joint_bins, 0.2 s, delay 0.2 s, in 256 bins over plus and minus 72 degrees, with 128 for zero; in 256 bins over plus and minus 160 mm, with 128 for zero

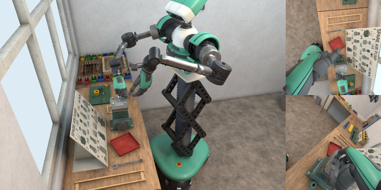R joints 75 28 -84 87 93 -55 -31, 469 36 192, 0 -1 -100, 11 99 -1, 9, tips 18 30 106, 20 63 108, 7 44 65, -10 41 57, -22 41 52. L joints 95 71 -71 90 -69 91 -49, 501 302 450, 32 -85 -41, 8 -41 91, 10, tips 69 -88 87, 29 -109 120, 5 -116 127, -18 -110 121, -41 -93 104. Torso joints 381. Base. Camera 838 1257 1057, -31 -77 -56, -91 40 -4

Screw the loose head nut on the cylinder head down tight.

132 109 127 98 136 99 82 24 127 129 128 128 128 128 128 127 130 128 128 129 128 128 128 128 128 128 128 128 128 128 26 128 128 128 128 128 128 128 128 128 128 128 128 128 128 128 128 128 128 128
